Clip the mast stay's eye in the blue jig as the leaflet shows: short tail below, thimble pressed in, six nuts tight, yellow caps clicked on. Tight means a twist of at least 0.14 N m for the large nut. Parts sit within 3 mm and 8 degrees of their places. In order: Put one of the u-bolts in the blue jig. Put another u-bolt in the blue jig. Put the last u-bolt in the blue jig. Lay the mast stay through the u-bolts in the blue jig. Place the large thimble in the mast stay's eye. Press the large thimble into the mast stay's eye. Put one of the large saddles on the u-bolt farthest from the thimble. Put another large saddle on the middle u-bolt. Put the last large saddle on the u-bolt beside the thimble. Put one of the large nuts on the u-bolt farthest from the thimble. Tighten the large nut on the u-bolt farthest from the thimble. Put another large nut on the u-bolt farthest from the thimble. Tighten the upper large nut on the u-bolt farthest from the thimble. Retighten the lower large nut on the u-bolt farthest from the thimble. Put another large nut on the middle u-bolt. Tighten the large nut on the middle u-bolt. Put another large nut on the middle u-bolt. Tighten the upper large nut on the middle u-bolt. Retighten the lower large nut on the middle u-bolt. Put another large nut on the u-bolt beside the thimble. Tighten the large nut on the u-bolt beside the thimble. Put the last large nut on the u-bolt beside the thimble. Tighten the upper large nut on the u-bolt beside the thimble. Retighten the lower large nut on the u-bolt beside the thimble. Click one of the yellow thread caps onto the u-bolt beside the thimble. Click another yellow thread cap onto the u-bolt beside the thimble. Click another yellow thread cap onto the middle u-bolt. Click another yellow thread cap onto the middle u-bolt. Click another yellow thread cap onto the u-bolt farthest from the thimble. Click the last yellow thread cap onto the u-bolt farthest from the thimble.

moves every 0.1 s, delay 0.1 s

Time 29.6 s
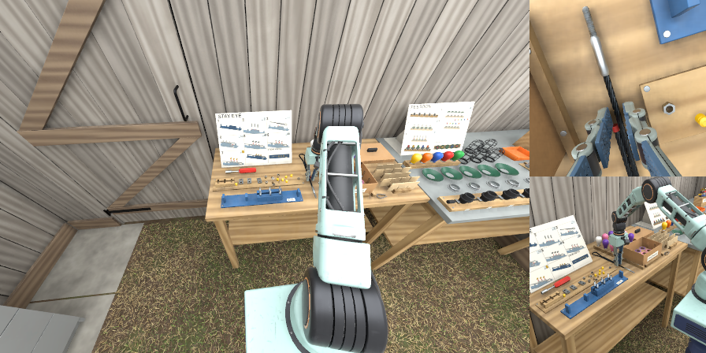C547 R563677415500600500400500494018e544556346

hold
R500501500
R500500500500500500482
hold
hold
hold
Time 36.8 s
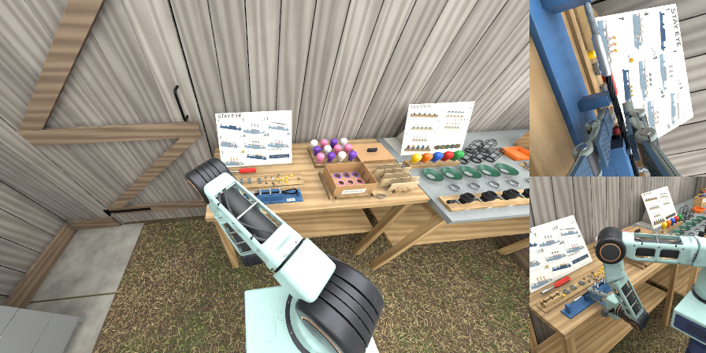C547 R485671380493507599499400507018e467583327

hold
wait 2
R500499491e492504491
R501498482e482505480
R501491476e477500472
R502482476500500500500e475490466
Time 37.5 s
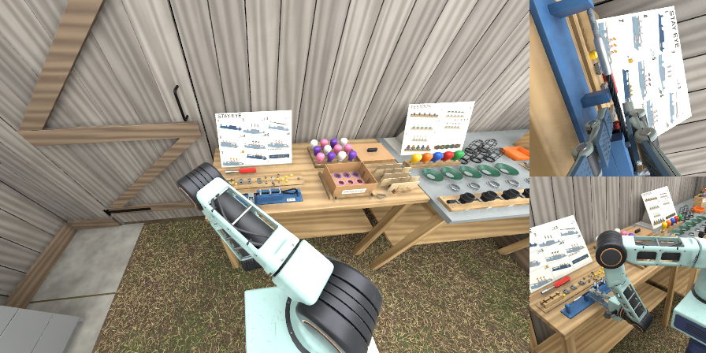C547 R486670375493507599499400507018e463584323

R501468487499500499500e483470469
R500459503498500498500e498452481
R499464520495500494500
R498475531491499490520
R498483538488498488500
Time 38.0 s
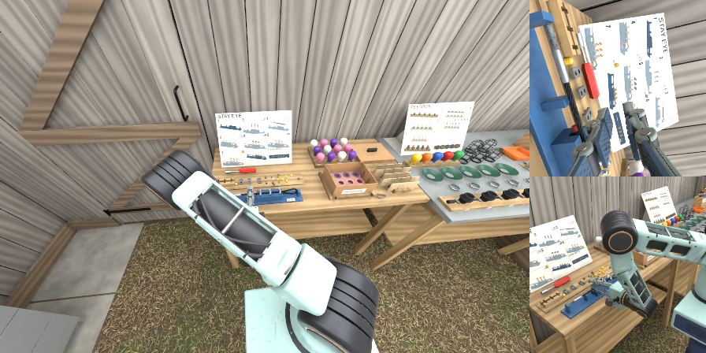C547 R485653378492516598490402515018e461558311

R498485541487498488500
R498486541487498487500
R497486542486498486500
R498487542486498487500e526465490
R499487541486498487500
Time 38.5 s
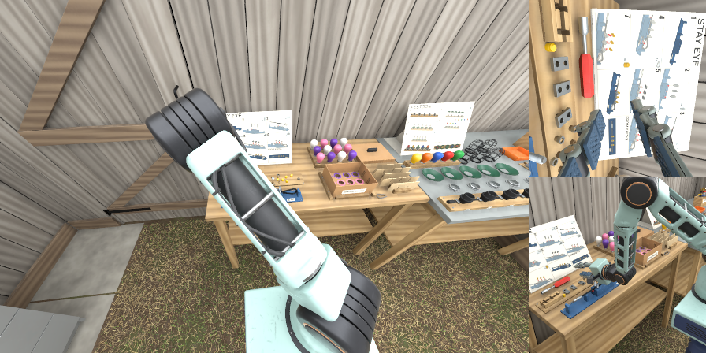C547 R484645401496541591466414538038e477534308

R502489538486497487500
R507491535487496488500
R514494529487494489500
R520496524487492489500
R528500518488490490500
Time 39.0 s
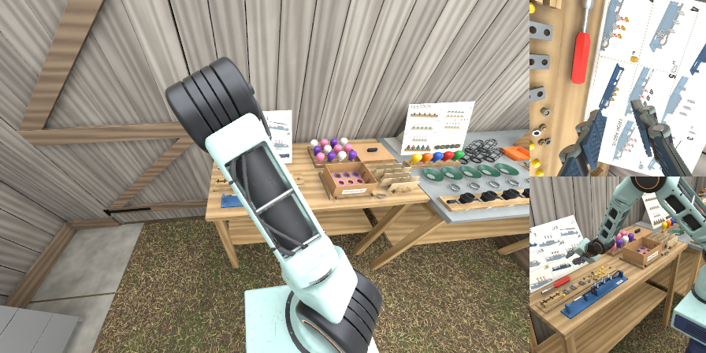C547 R489641417500561579446433551038e485528309

R533503514489489490500
R537504511489489491500
R539504510489488491500
R540503510489487492500
R540503510489487492500
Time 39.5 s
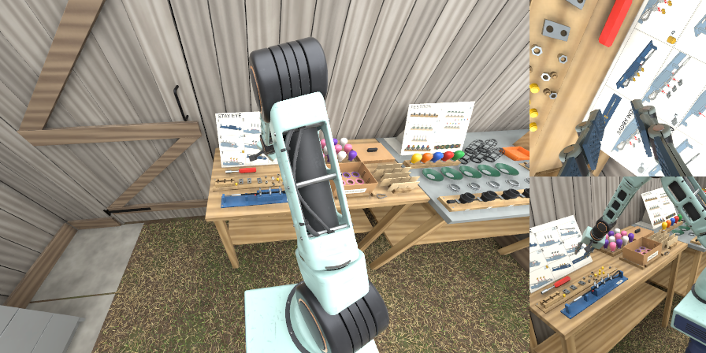C547 R507643424498577564425456550038e508524319

R540503510489487491500
R538504508490487491500
R538504504491487492500
R539503501492486493500
R539503497494485494500
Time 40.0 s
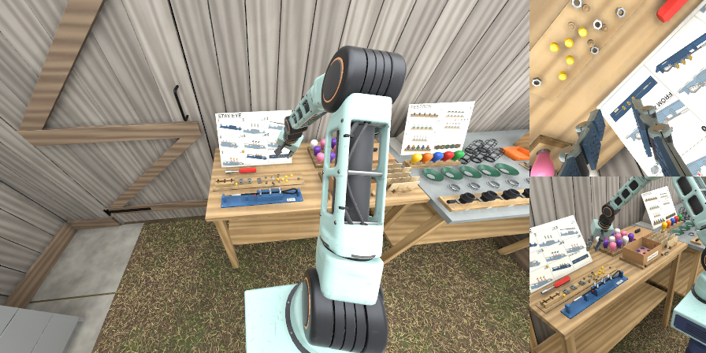C547 R531645428497589546408480532038e542528327

R538503493496484495500
R537503490497483495500
R535503489497483495500
R520502492498490497500
R506501497
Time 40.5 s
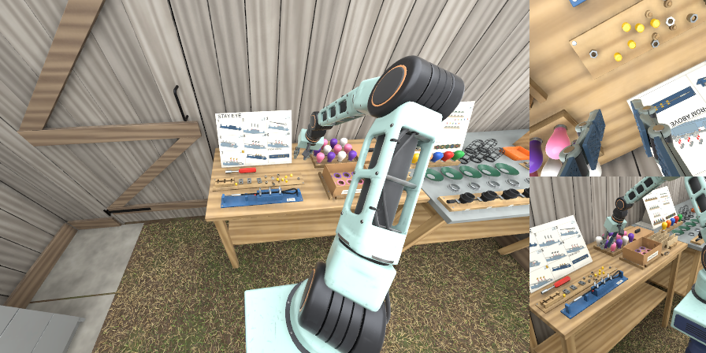C547 R548646423492592539401489506038e560531324

R499500500500499500500
hold
hold
hold
hold
hold
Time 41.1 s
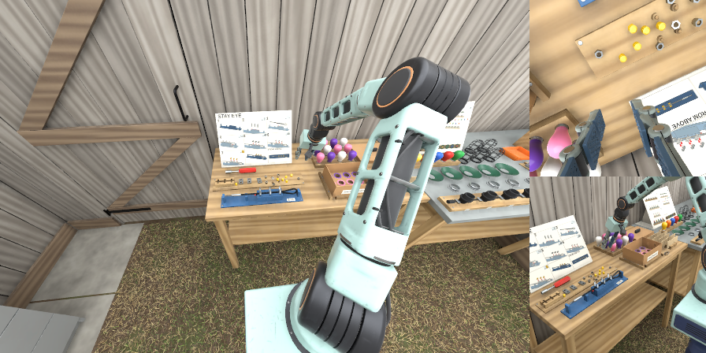C547 R548646423492592539401489506038e561531324

R500501500
hold
hold
hold
R515501494499493498500
R531502488498485496500
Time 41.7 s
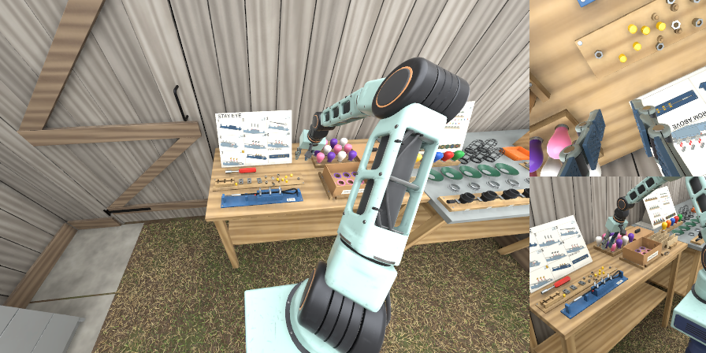C547 R549646423492592539401490504038e561531324

R539502485498482496500
R538502485497482496500e537512487
R536502486497482496500
R538503486498482496500
R536504486498482496500
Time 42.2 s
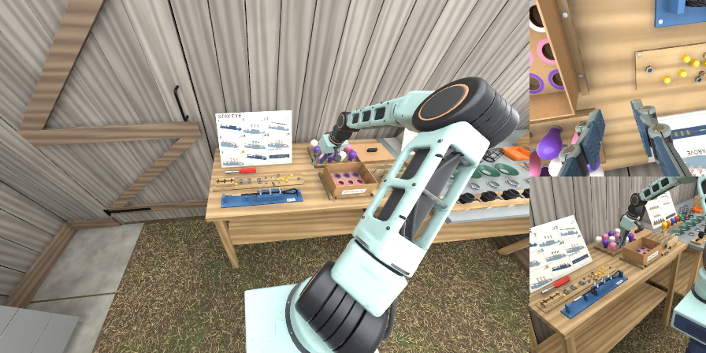C547 R570648414487594530405497468038e581538316

R537503486497482495500
R536503486497482495500
R536502486498482495500
R537502485498482495500
R537503486497482496500
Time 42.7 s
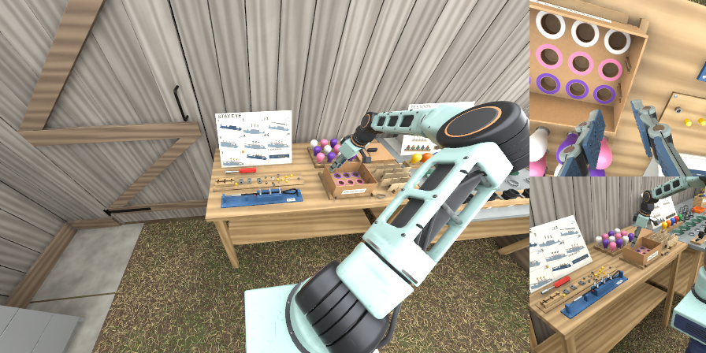C547 R589649407486596522420503440038e590543312

R537503486497482495500
R536503486498482495500
R536502486498482495500
R537502486497482495500
R537503486497482495500e511516498
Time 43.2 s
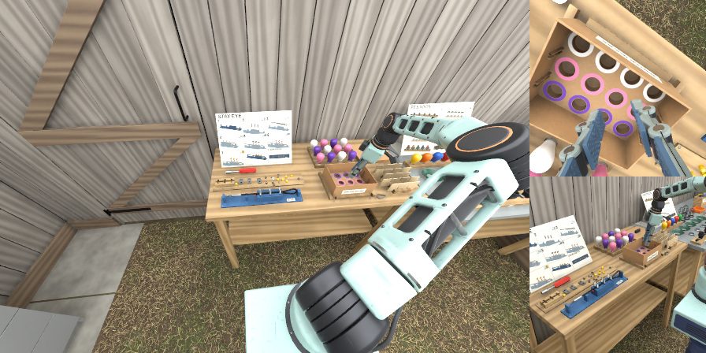C547 R611650399488599512448505415038e598552309

R536503486497482495500
R537502485497482495500
R537502486498482495500
R536503487498482496500
R536503486497482495500
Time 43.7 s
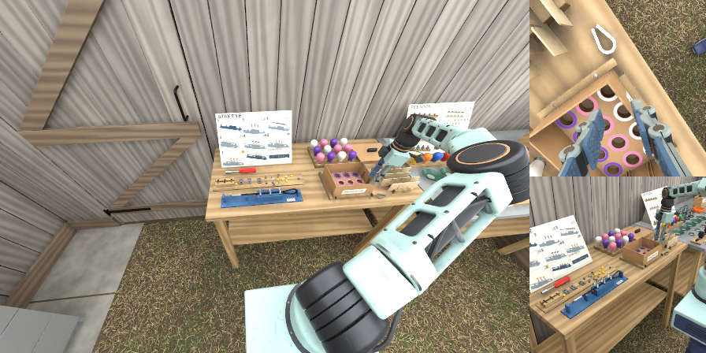C547 R631651391493600505481504402038e603560309

R536502486497482495500
R534503487498483495500
R528512491499487496500
R518521496499491497500
R508531500
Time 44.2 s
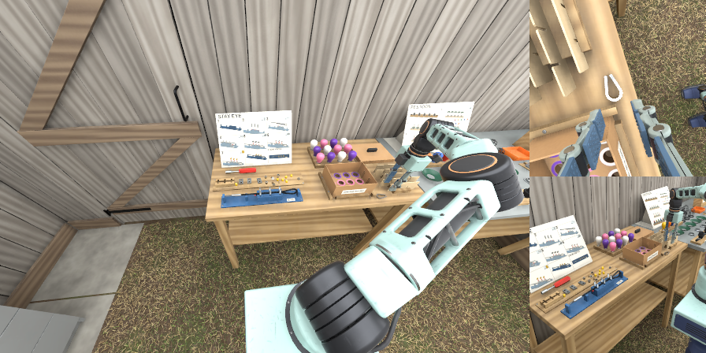C547 R647657385499600500509501400038e605568310

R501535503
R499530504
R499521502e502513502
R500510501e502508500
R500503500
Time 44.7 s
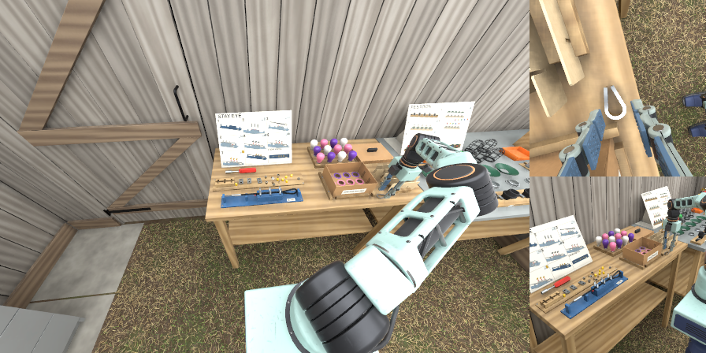C547 R647670386500600500509500400038e606576312

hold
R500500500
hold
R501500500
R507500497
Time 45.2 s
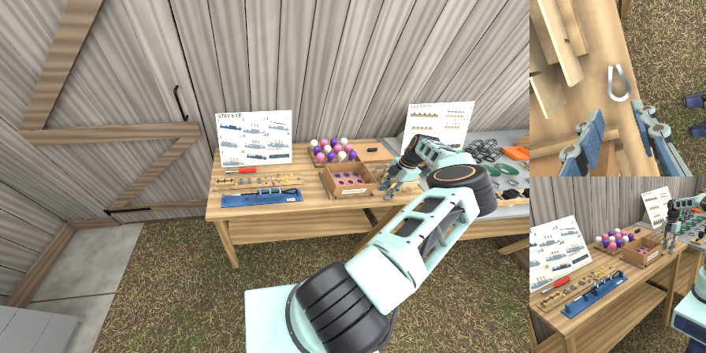C547 R647670386500600500509500400038e606576312

R512500494
R509500495500501500500
hold
hold
R503497500500503500500
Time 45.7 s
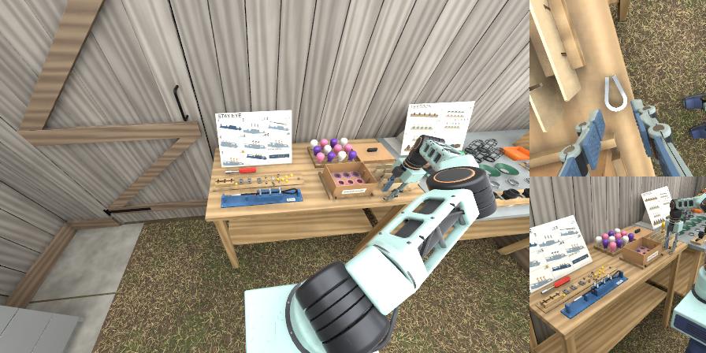C547 R650670385500600500509500400038e606577312

R507496498500505500500
R506499498500505500500
R504504499
R502504500500501500500
hold
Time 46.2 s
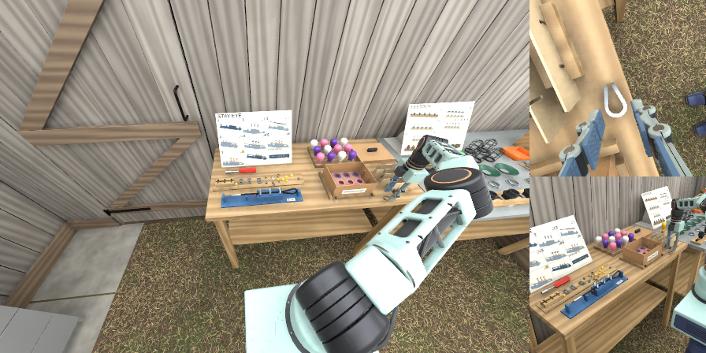C547 R653670384500600500502500400038e606578312

hold
R500507501
R500515502
R499518502499500500500
R499515501
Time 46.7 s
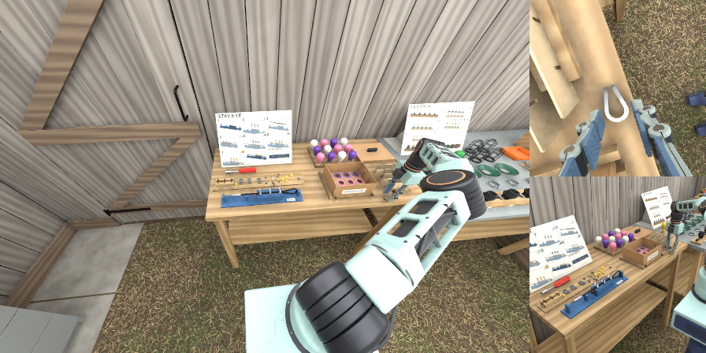C547 R653675385500600500502500400038e605582314

R500510500
R501505500
R500502500
hold
hold
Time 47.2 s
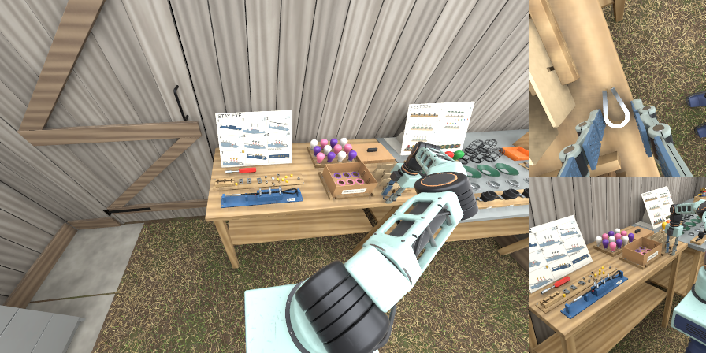C547 R653678385500600500502500400038e605584315

R500500500
R500498500
R500496500
R500496500
hold
R500499500
hold
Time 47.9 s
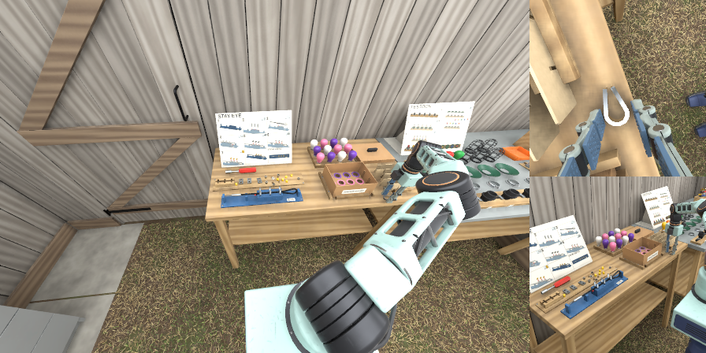C547 R653676385500600500502500400038e605583314

hold
R500500500500500500462
hold
hold
hold
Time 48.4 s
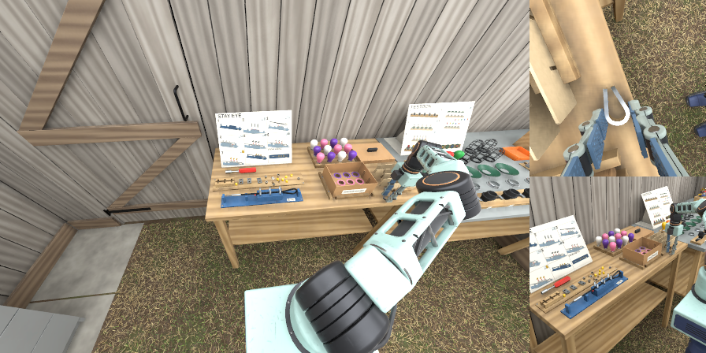C547 R652676385500600500502500400030e605583314

hold
hold
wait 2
R500491500
R500479500
R500466500
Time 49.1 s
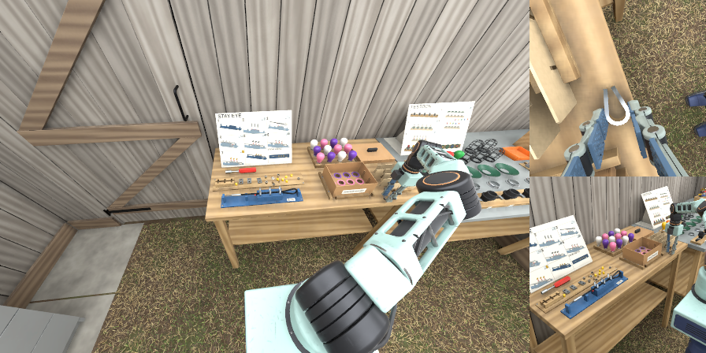C547 R652675385500600500502500400029e605582314

R499459500
R499456500
R498456501500501501500
R494464504501504501500e497484496
R488474508502508502500
